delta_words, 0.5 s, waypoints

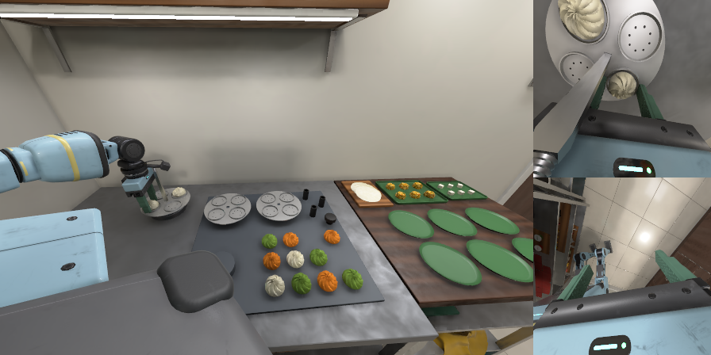R 399 158 -253, 0 100 0, 66 0 -75, 110. L -413 411 490, 0 100 0, 20 0 -98, 54. Base. Head 49 32. Camera 1311, 0 52 85, 100 0 0

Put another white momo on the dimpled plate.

L up 35 tipaway 0 B500500500
